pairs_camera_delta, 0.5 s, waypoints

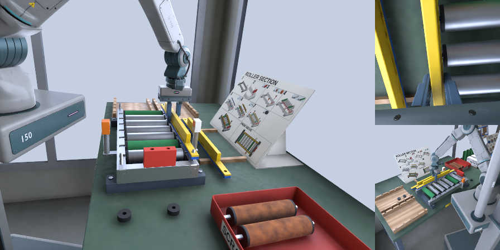R -53 -21 846, -9 93 36, -96 2 -28, 20. Base. Camera 367, 9 -93 -34

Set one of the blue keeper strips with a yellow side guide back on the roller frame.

position x=-1 y=+11 z=+4 rotation rx=-0.1 ry=+0.0 rz=-0.1 grip=-20 | base forward=+0 left=+0 turn_left=+0.0
